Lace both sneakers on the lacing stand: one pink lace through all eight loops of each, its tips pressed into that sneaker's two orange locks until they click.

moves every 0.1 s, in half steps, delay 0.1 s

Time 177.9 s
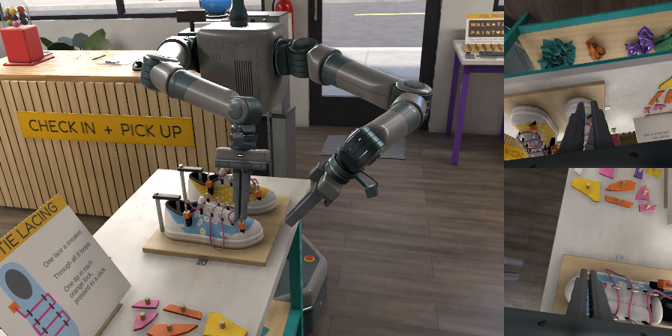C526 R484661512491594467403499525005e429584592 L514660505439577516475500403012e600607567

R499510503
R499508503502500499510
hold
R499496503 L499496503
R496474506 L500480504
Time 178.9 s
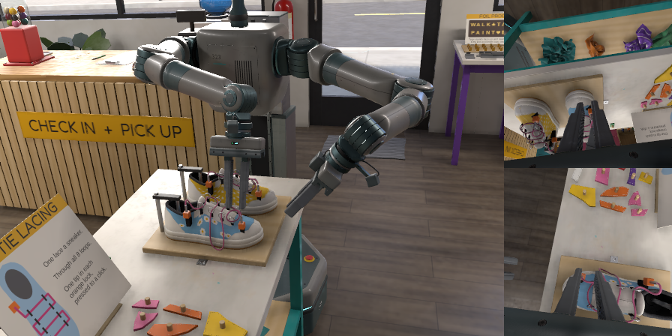C526 R480651512491594468403499525039e425578593 L514651505439577516474500403030e601605567

R422406525 L497418503500500500500
R434424522 L500434504
R458450515 L499458503
hold
hold
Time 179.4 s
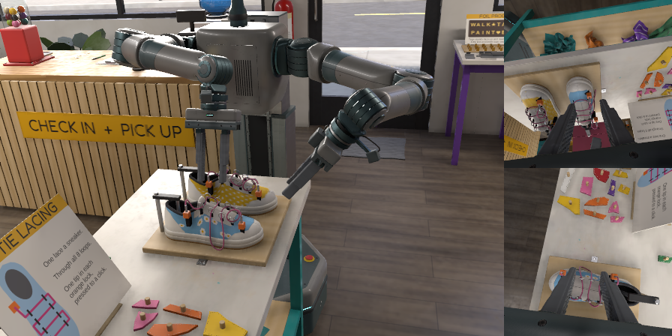C526 R467635516491594468403500525045e411567596 L514638505439577516474500403045e600599566

R497496503
R497498503
hold
hold
hold
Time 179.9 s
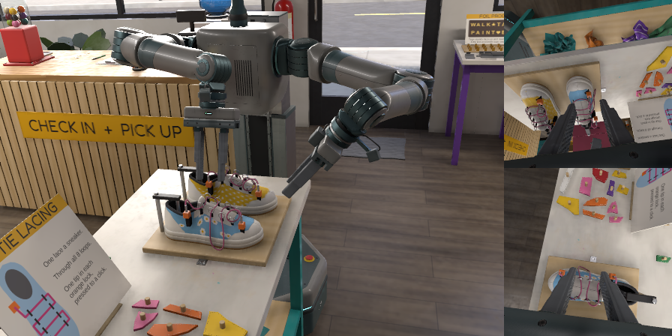C526 R467635516491594468403499525045e410566596 L514638505439577516474500403045e600599566

hold
hold
hold
hold
hold
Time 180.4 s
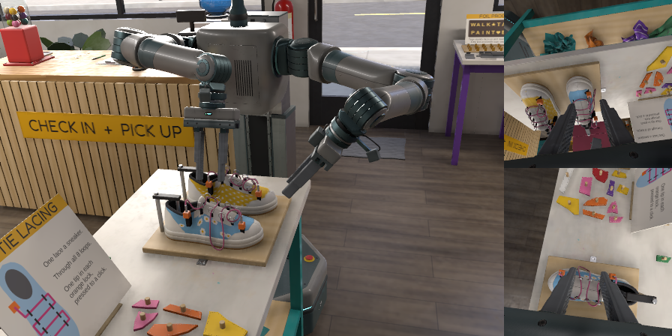C526 R467635516491594468403499525045e410566596 L514638505439577516474500403045e600599566

hold
hold
hold
hold
hold
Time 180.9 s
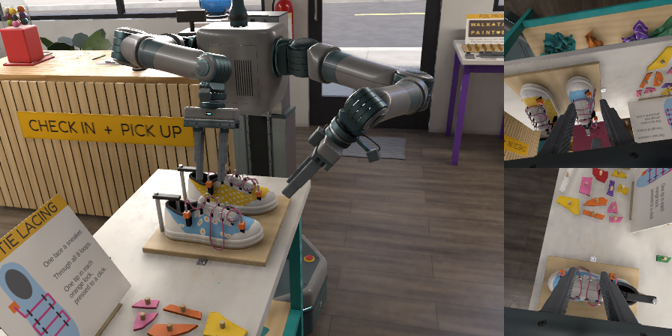C526 R467635516491594468403499525045e410566596 L514638505439577516474500403045e600599566

done
